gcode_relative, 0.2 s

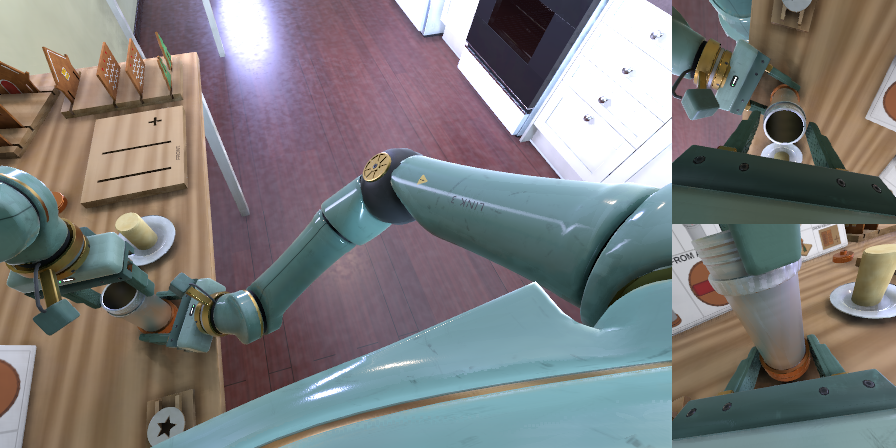R 372 208 20, 42 82 -38, 89 -45 1, 63. L 374 208 133, -1 0 -100, 13 99 0, 64. Base. Camera 103 -25 589, 49 -20 -85, -37 -93 0

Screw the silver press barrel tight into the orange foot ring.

T1 G91 G1 X0.0 Y0.0 Z0.0 A0.0 B0.0 C0.0 S55.0
T2 G91 G1 X0.0 Y-0.1 Z-0.4 A0.0 B0.0 C-4.4 S49.1
